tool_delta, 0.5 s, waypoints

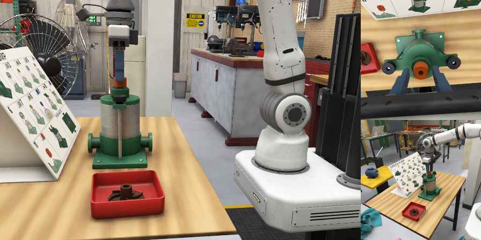R -149 107 851, 0 100 0, -15 0 99, 46. Camera 319, 1 25 97, 100 -3 0

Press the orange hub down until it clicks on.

R445500427501500502538
